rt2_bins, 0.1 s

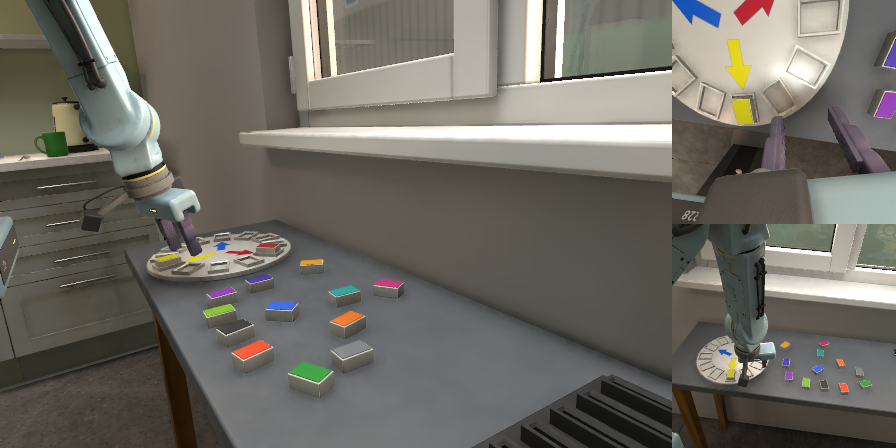R 421 -200 64, 25 9 -96, 34 -94 0, 44. Camera 299 -921 245, 48 85 -24, 86 -51 -7

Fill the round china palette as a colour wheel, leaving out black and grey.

0 133 111 128 126 133 137 99
